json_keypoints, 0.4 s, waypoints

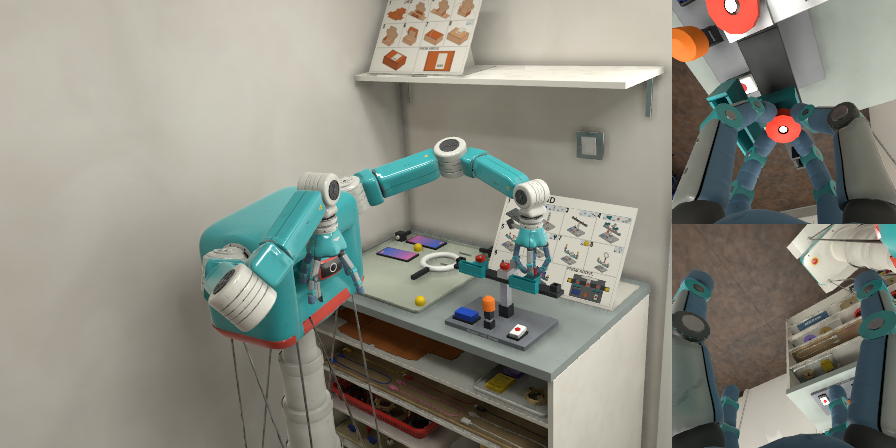R 285 -210 358, 0 0 -100, 0 100 0, 126, tips 0 -73 123, 72 0 123, 0 72 123, -72 0 123. L 544 357 183, 0 0 -100, -18 98 0, 21, tips 0 16 123, 17 0 123, 0 -18 123, -17 0 123. Base. Camera 1040 -1264 961, -53 78 -34, 84 53 -11
{"right": {"points": [285.2, -209.5, 478.4, 284.9, -282.6, 358.4, 285.0, -136.5, 358.4], "thumb": [0.0, -72.6, 123.2], "index": [72.4, 0.0, 123.3], "middle": [0.0, 72.4, 123.3], "ring": [-72.4, 0.0, 123.3]}, "left": {"points": [543.9, 357.2, 302.9, 540.2, 377.4, 182.9, 547.4, 336.9, 182.9], "thumb": [0.0, 16.5, 122.6], "index": [17.0, 0.0, 122.9], "middle": [0.0, -18.0, 122.6], "ring": [-17.4, 0.0, 122.7]}, "base": [0.0, 0.0, 0.000]}

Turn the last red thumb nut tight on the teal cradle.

{"right": {"points": [285.1, -209.6, 478.4, 285.0, -282.7, 358.4, 285.0, -136.6, 358.4]}, "left": {"points": [544.8, 358.6, 302.9, 551.2, 369.9, 182.9, 537.6, 347.6, 182.9], "thumb": [0.0, 3.3, 115.6], "index": [-3.9, 0.0, 111.0], "middle": [0.0, 1.8, 111.7], "ring": [3.4, 0.0, 110.8]}, "base": [-0.1, 0.0, 0.000]}
